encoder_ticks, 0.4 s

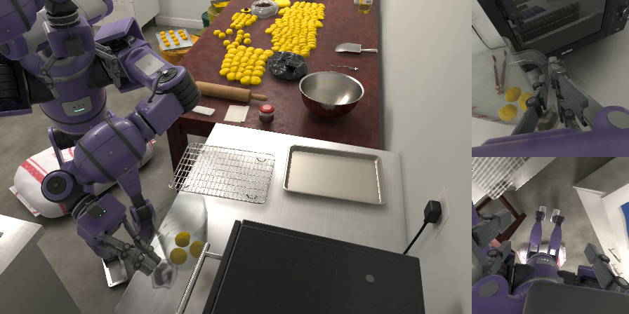R joints 152 55 -64 115 -46 100 -78, 337 29 334, 0 0 -100, 0 -100 0, 128. L joints 128 37 -97 94 -139 100 115, 742 16 129, 79 45 -42, 48 -88 -3, 9. Torso joints 384. Camera 1201 -24 805, -65 36 -67, 49 87 -1
3774,2671,1317,3355,1521,3189,1161,128,3503,2471,945,3118,465,3180,3354,9,384

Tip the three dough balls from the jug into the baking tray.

3775,2670,1316,3355,1521,3189,1163,128,3462,2571,1028,3265,411,3222,3381,0,384
